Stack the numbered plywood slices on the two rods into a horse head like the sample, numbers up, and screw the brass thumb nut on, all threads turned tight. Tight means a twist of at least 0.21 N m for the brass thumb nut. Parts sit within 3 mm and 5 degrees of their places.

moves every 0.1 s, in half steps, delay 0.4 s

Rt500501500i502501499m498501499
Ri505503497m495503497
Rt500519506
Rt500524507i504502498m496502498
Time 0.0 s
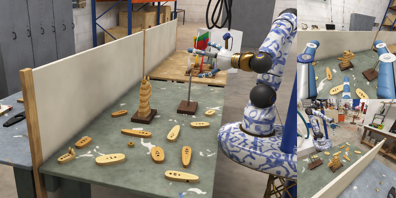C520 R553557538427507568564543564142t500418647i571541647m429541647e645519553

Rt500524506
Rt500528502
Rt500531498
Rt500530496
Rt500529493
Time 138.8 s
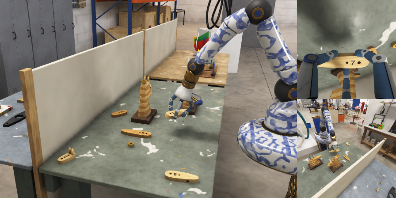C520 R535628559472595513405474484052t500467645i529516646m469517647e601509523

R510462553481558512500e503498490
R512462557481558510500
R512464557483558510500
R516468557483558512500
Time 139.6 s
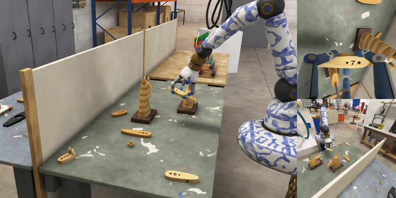C520 R539610582465590525438458566052t500467645i529516646m469517647e609506521

R521472560479558508500
R521472562476558503500
R521472562473556495500
R521472562471554491500
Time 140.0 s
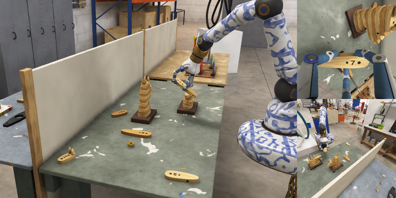C520 R544603595467590527478464591052t500467645i529516646m469517647e608506522

R519474564470552487500
R522474568470552485500
R524472572472552483500
R526474572474548483500
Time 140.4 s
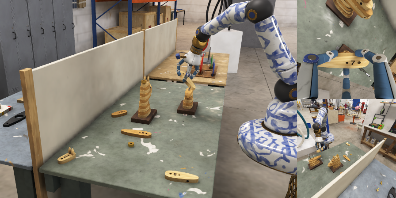C520 R549597609476594523521482596052t500467645i529516646m469517647e599511526

R520498554483536490500
R514522533491522495500
R508520513498512498500
R503510508500506500500
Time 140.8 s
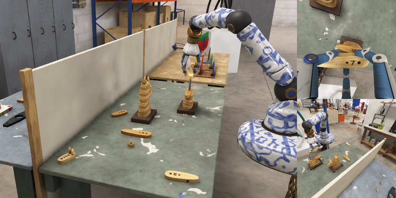C520 R553592621491599509553497585052t500467645i529516646m469517647e587523542

R500502504
hold
R500500500
hold
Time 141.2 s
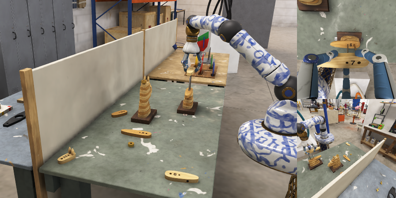C520 R558593631500600499572501570052t500467645i529516646m469517647e585533555

hold
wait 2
R498500500502500496500
R494502501503502490500
R494504499501502490500
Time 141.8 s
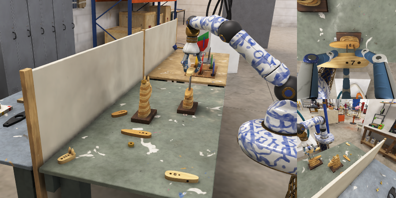C520 R558593632500600499573501569052t500467645i529516646m469517647e585533555

R498508500499500494500
R500510500
R500510500
R500510500
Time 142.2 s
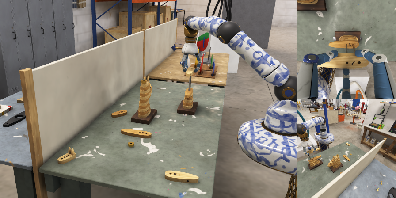C520 R557594632504600501573496568052t500467645i529516646m469517647e584534555

R500508500
R500508500
R500506498
R500506500
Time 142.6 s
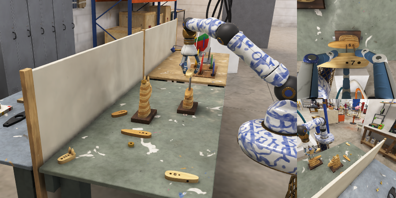C520 R557596632506600500573495568052t500467645i529516646m469517647e583536556

R500508500
R500510500
R500510500e491508495
R502510500e491506495
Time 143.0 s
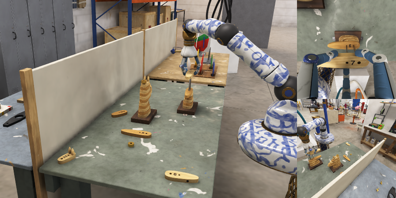C520 R557598632506600500573496568052t500467645i529516646m469517647e583536555

R500510498e498502498
R500506500
hold
hold
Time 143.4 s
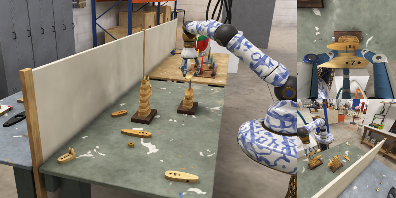C520 R557600632506600500573496568052t500467645i529516646m469517647e582537555

R500500498
R502500498
R502500500
R502500502
hold
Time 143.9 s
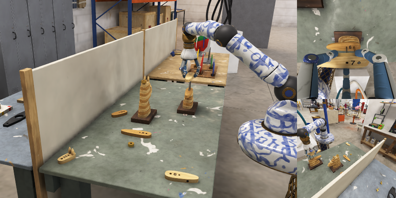C520 R557601632506600500573495568052t500467645i529516646m469517647e581537555

R500502502
R498504500
R498506500
R500508498
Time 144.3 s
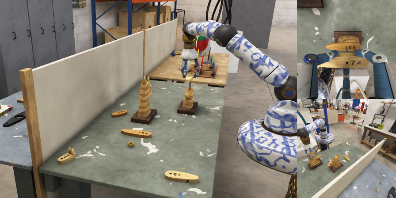C520 R557602632506600500573495568052t500467645i529516646m469517647e581537555

R502508498
hold
R500498500
hold
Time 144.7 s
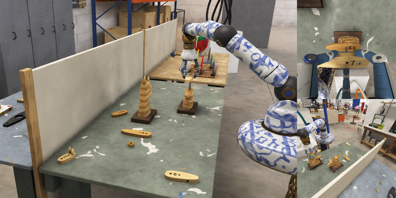C520 R557602632506600500573495568052t500467645i529516646m469517647e581538555

hold
R500522500
R500544500
R500558500
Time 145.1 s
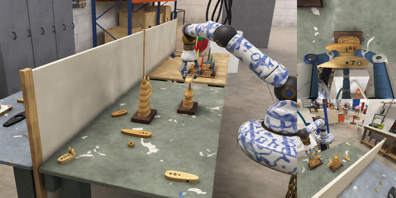C520 R557603632506600500573495568052t500467645i529516646m469517647e581538555

R500562500
R500556500
R500540500
R502520500
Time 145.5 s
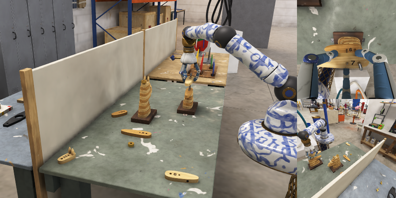C520 R557608632506600500573496568052t500467645i529516646m469517647e580539555

hold
hold
Rt500499502i500501501m503499500
Rt500500501i500500501m501500500
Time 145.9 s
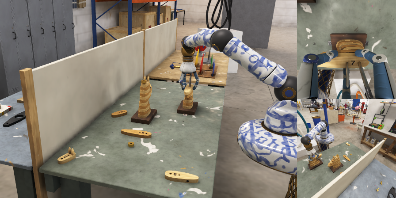C520 R557620632506600500573496568052t500467645i529516646m469517647e578543555

Rt500500499i500501500m499500500
R500500500t500499499i500501500
Rt500498499i501502499m499500499
Rt500497500i502502500m499501500
Rt500494501i505504500m495503500
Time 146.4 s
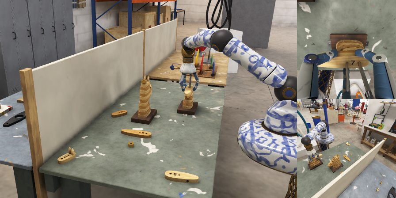C520 R557621632506600500573495568054t500466646i530516646m468518648e578543555

Ri505504500m496503499
Rm498502499
Ri502501500
Rt500499501
Ri500500501
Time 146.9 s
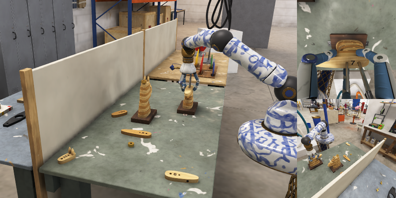C520 R557621632506600500573495568060t500463645i532518646m465519648e578543555

hold
Rt500499500
hold
R500496498t500497500i502501500m498501500
R495472491502496502500t500493500i507504500m494504500
R488448481506490503500t500493500
R471442455515480512500e504440427
R454450431525472521500m498501500
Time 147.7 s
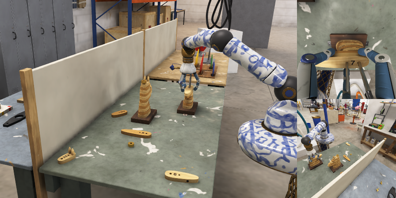C520 R557621632506600500573495568068t500458647i536521647m463521647e578543555

R446468413533466526500
R446488410535462526500
R444502410531458523500
R442512412526456517500
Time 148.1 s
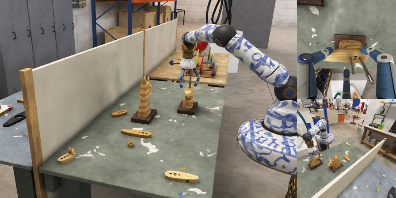C520 R554612627501600507567495574081t500451647i542524647m458524647e579535546

R438520416519454508500
R437524421512452499500
R435528423508452495500
R435532421507450493500
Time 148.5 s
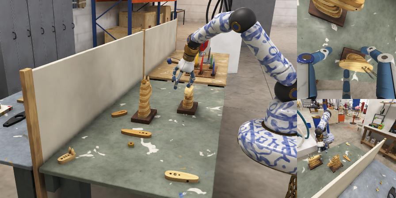C520 R541608608477593527545486588082t500451647i543524647m458524647e589517524

R435534423509450495500
R437534425508452495500
R435534425502452486500e462532484
R433532423497454476500
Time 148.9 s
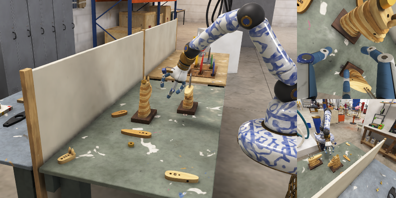C520 R528613592466590528516477596082t500451647i543524647m458524647e592515519

R429532421492456465500
R429532425489460457500
R431536427489464459500
R438538430490470465500
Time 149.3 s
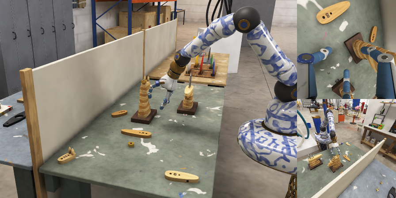C520 R512621573464591518474471592082t500451647i543524647m458524647e586519517

R458538448492478479500
R477536470495488492500
R489522487
R493512493498498500500
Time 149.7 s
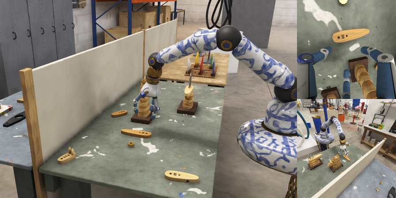C520 R497629555489599504441490580082t500451647i543524647m458524647e570537515

R496504496
hold
R500500500
hold
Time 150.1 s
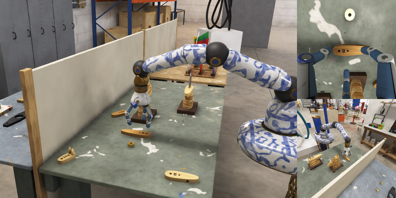C520 R491636548500600501432500573082t500451647i543524647m458524647e563550517

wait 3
R500526498502498500500t500505500i496498500m504498500
R498550496
R498556498t500505500i496498500m504497500
R500548500500500502500i496498499m504498499
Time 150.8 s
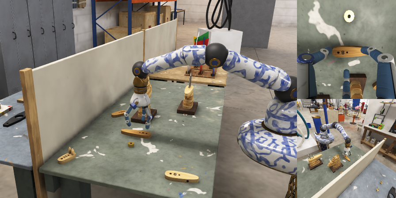C520 R490637547500600500432500573082t500451647i543524647m458524647e563551517

R500532500t500509499i488493498m512493498
R500516500t500503500i497498500m503499500
R500506500t500499500i501501501m498501501
Ri505503501
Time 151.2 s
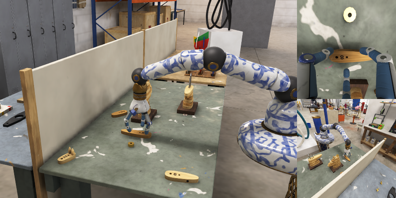C520 R490646546500600501431500572074t500455647i540523647m461523647e561556517

R500500500
hold
hold
Rt500509500i492495500m508496500
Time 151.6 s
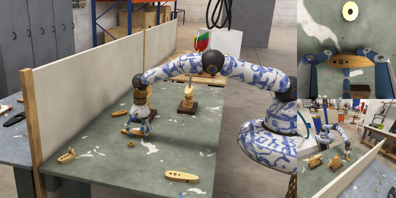C520 R490651547500600501431499572063t500460647i534520646m466520646e560558517

hold
Ri493496500m507496500
hold
Rt500504500i497499500m506496499
Rt500505499i496499499m508494498
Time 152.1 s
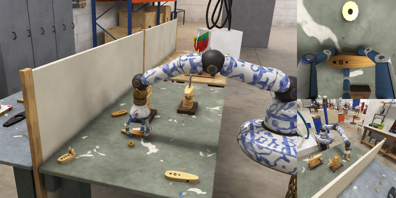C520 R490651547499600501431499572062t500461647i534520647m466520647e560558517

Rt500506499i495499499m510492497
Rt500506499i494499498m511491496
Ri494499498m512490496
Rt500506498i493500498m513489495
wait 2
R511478511502496502500
R525454525502492504500
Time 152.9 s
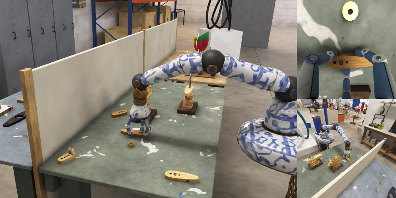C520 R490651547499600501431499572053t500466647i529516646m469518647e560558517

R543444541504484514500
R556444554509476525500e556392498
R565448561516470532500
R565452563522468536500
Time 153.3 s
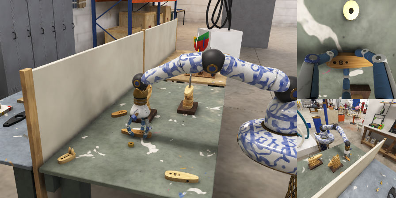C520 R491649548499600501430498571053t500466647i529516646m469518647e561555517

R566456565528466531500
R566456567531464523500
R566454569529462511500
R562452570526462497500
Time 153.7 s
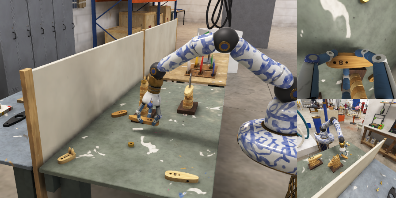C520 R501637559481598506421481558053t500466647i529516646m469517647e573534518

R558450570525462489500
R560450570525460487500
R560450572523460485500
R558448572522462483500
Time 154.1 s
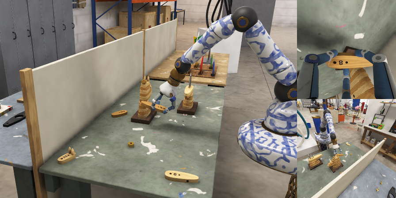C520 R514628572461590517415457532053t500466647i529516646m468517647e591517528

R556448570522462481500
R556448570520462480500
R552450571509464473500
R551448575498464464500
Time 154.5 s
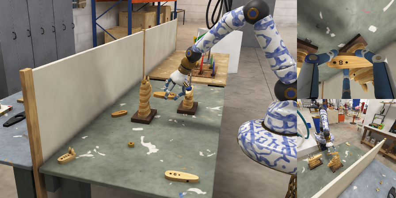C520 R529616590462590523408462493053t500466647i529516646m469517647e602510533

R551452575488466461500
R551454577481466460500
R553460577478470466500
R552468573479474474500
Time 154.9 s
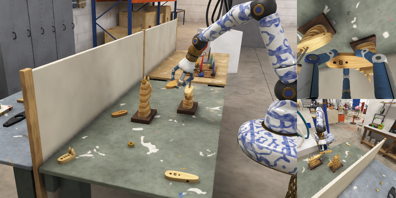C520 R540605603468591525409478465053t500466647i529516646m469517647e609508537

R542484556486482485500
R528500537493490495500
R516506520498494498500e494514515
R507504511
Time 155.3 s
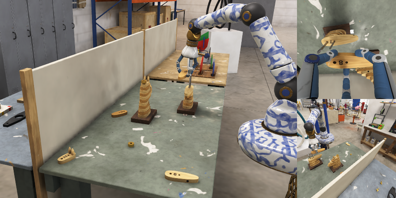C520 R554594621493599508419499441053t500466647i529516646m469517647e604516551

hold
hold
hold
R500500500
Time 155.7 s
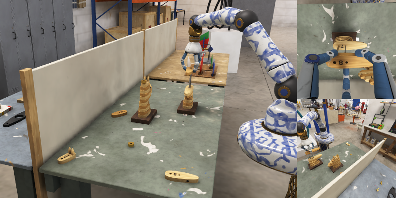C520 R561592630500600500426500433053t500466647i529516646m469517647e602522560

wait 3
R500502500500500498500
R502506500
R502510498502500498500
R502510498
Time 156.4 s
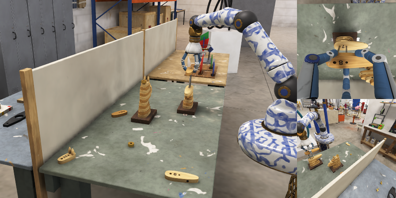C520 R562593631500600500426500433053t500466647i529516646m469517647e602523560

R500508500
R500510500
R500510500
R500506500
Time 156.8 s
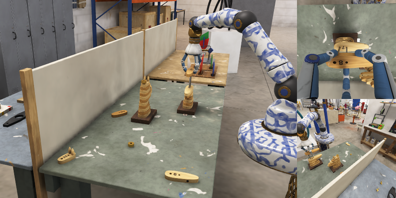C520 R562594631501600501426501433053t500466647i529516646m469517647e601523560

R500506500
R500506500
R500506500
R500508500
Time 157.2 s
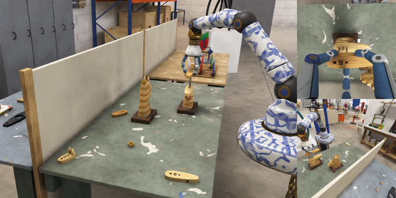C520 R562597631501600501426502433053t500466647i529516646m469517647e601523560

R500510498
R500510498
R500510500
R500508500
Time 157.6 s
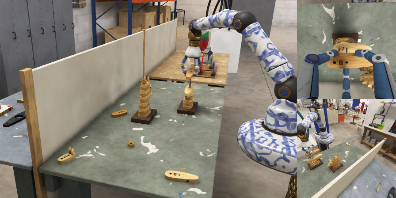C520 R562598631501600501426502433053t500466647i529516646m469517647e601523560

R500506500
R498502500
hold
R500500498
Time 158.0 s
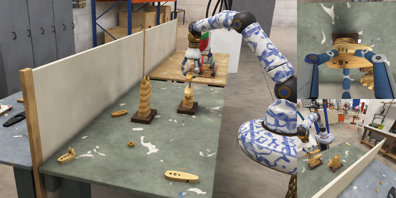C520 R562600631501600501426502433053t500466647i529516646m469517647e601524560

R502500498
R504500500
hold
R500500502
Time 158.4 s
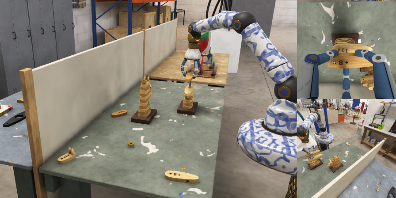C520 R562601631501600501426502433053t500466647i529516646m468517647e600524561

R500502502
R498504500
R500506500
R500508500
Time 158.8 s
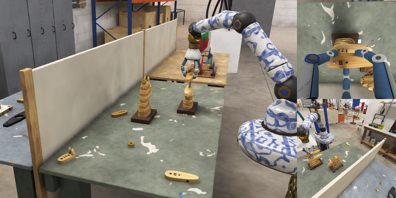C520 R562601631501600501426502433052t500466646i529516646m468517647e601524560

hold
R500502498
hold
hold
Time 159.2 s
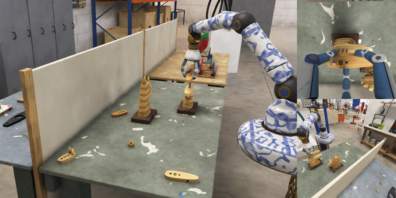C520 R562602631501600501426502433052t500466646i529516646m468517647e600524561

hold
R502516500
R502534500
R500546500
R500548500t500500501i502502501m504500499
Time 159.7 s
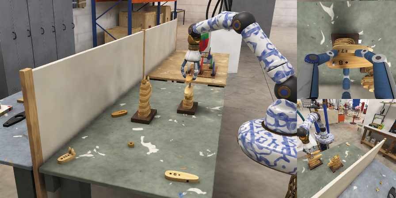C520 R562603631501600501426502433052t500466646i529516646m468517647e600524561

R500542500i502503502m507499499
R500530500i503503502m509499498
R500516500t500501499i501503501m511497497
Rt500502498i498502500m512495497
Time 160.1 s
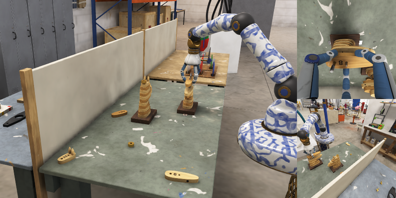C520 R562610631501600501426502433052t500466646i528516646m468517647e599525562

Rt500503497i495501499m513493497
hold
Rt500501500i498499499m501498500
Rt500500501i499500500m501500500
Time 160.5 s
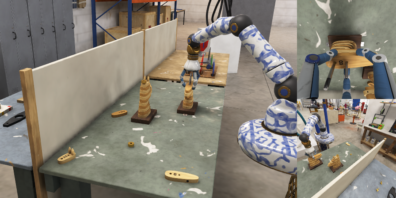C520 R562617631501600501426502433056t500465647i532518648m470519647e598527563

Rt500500501i501501501m500501500
Rt500499500i502501500m500501499
Rt500498500i503502500m499501500
Rt500497500i503502500m499501500
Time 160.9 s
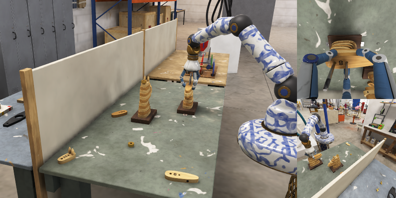C520 R562617631501600501426502433055t500465646i532518648m470519647e598527563

Rt500494500i506504500m496503500
Rt500495500i504502499m496502500
Ri502501499m497501500
hold
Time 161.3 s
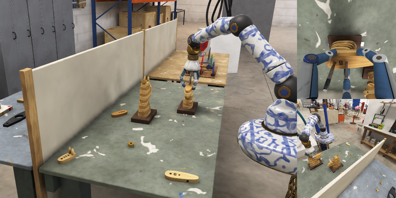C520 R562617631501600501426502433059t500464646i533519648m468520647e598527563

Ri499500500m499499500
Ri499500500
hold
hold
